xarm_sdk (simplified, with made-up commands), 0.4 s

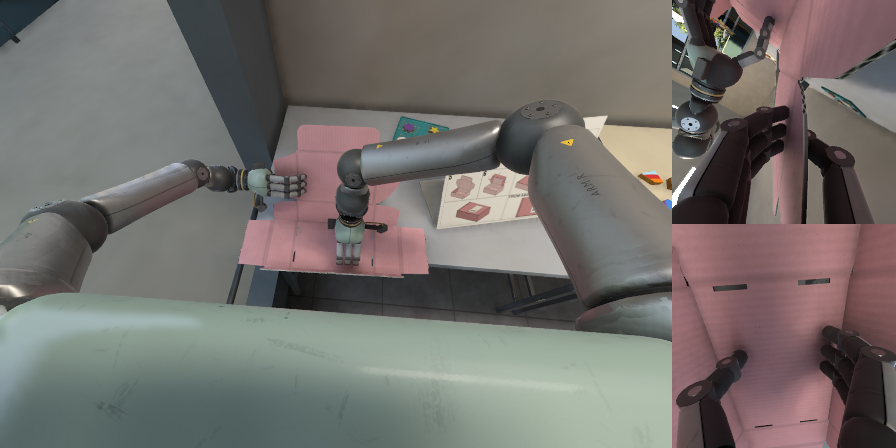R 421 -7 23, -7 0 -100, -100 -3 7, 85, tips 0 -53 144, 23 51 147, 0 51 147, -23 51 147. L 562 140 124, 8 -99 -9, 86 11 -50, 0, tips 0 12 145, 23 -3 145, 0 -3 146, -23 -4 145. Base. Head 4 62. Camera 118 7 726, 47 3 -88, 7 -100 0
right.set_servo_cartesian([420.6, -7.4, 22.8, 176.0, 0.1, -88.5])
right.set_gripper_position(576)
right.move_thumb(0.0, -52.6, 144.4)
right.move_index(23.0, 51.1, 146.7)
right.move_middle(0.0, 50.6, 146.9)
right.move_ring(-23.0, 50.6, 146.5)
left.set_servo_cartesian([562.5, 140.4, 123.5, -100.1, 59.2, 175.6])
left.set_gripper_position(0)
left.move_thumb(0.0, 11.7, 144.9)
left.move_index(23.0, -2.7, 144.6)
left.move_middle(0.0, -3.4, 145.7)
left.move_ring(-23.0, -4.0, 145.3)
base.move(0.0, 0.0, 0.0)
head.move(4.2, 61.9)

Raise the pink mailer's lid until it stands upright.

right.set_servo_cartesian([415.9, -8.1, 12.4, 172.9, 0.0, -87.9])
right.set_gripper_position(558)
right.move_thumb(0.0, -49.7, 146.0)
right.move_index(23.0, 50.7, 146.8)
right.move_middle(0.0, 50.5, 147.0)
right.move_ring(-23.0, 50.7, 146.4)
left.set_servo_cartesian([518.6, 137.6, 142.4, -118.3, 71.6, 152.7])
left.move_thumb(0.0, -15.1, 129.3)
left.move_index(23.0, 4.4, 140.4)
left.move_middle(0.0, 8.6, 139.8)
left.move_ring(-23.0, 9.0, 140.4)
base.move(-0.1, 0.2, 0.0)
head.move(4.3, 61.9)
